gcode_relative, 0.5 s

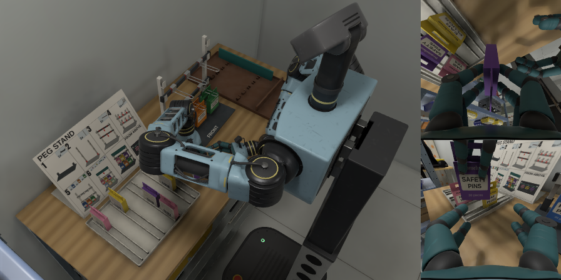R 375 -7 890, 64 73 -21, 75 -66 0, 75, tips 19 -46 131, 19 46 131, -19 46 131, -19 -46 131. L 406 80 954, -27 13 -95, -57 -82 5, 17, tips 19 17 130, 19 -16 131, -19 -17 131, -19 16 131. Base. Camera -84 669 2015, 36 -52 -77, -82 -58 0

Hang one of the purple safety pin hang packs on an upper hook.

T1 G91 G1 X0.0 Y-0.6 Z0.0 A0.0 B0.0 C0.0 S75.5
T2 G91 G1 X8.5 Y-21.4 Z-12.6 A0.6 B-1.5 C-2.6 S2.5
